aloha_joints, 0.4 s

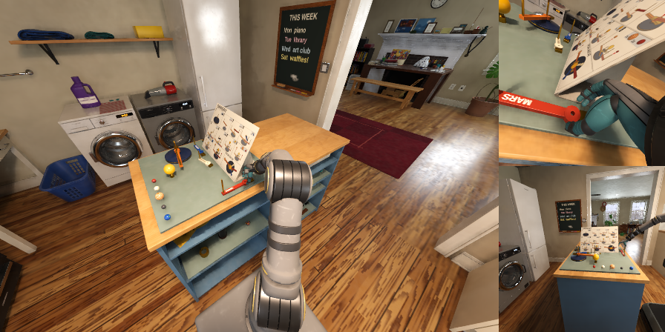R joints 42 27 7 99 48 30 -50, 520 -219 902, 10 29 -95, 95 -32 0, 42, tips 13 12 104, 20 67 105, 6 66 105. Torso joints 495. Base. Head -34 39. Camera 10 110 1478, 64 -44 -63, -56 -83 0
[0.737, 0.476, 0.119, 1.732, 0.842, 0.520, -0.869, 0.52, 0.013, 0.012, 0.104, 0.020, 0.067, 0.105, 0.006, 0.066, 0.105, 0.495, 0.000, 0.000, 0.000, -0.599, 0.682]

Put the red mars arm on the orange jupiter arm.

[0.749, 0.504, 0.146, 1.746, 0.874, 0.477, -0.911, 0.52, 0.013, 0.012, 0.104, 0.020, 0.067, 0.105, 0.006, 0.066, 0.105, 0.495, 0.000, 0.000, 0.000, -0.599, 0.682]
